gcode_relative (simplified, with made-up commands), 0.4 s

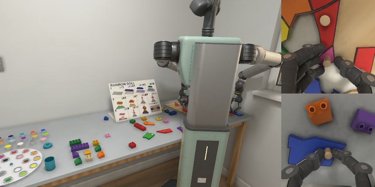R 464 -450 29, 4 5 -100, 72 69 6, 8, tips 0 -13 146, 23 102 130, 0 12 147, -23 102 130. L 558 -39 34, -2 -6 -100, 26 96 -6, 21, tips 0 19 145, 23 -14 146, 0 -20 147, -23 -12 146. Base. Camera -989 345 608, 95 1 -30, 2 -100 3

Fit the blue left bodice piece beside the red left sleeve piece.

T1 G91 G1 X0.2 Y-0.5 Z1.6 A0.0 B0.0 C0.0 S0.0
T1 M100 (thumb) 0.0 2.0 -0.2
T1 M100 (index) 0.0 -8.9 7.0
T1 M100 (middle) 0.0 -1.8 0.4
T1 M100 (ring) 0.0 -8.6 6.7
T2 G91 G1 X-0.4 Y0.0 Z1.8 A0.0 B0.0 C0.0 S24.5
T2 M100 (thumb) 0.0 -1.0 0.0
T2 M100 (index) 0.0 -1.1 0.0
T2 M100 (middle) 0.0 3.4 0.0
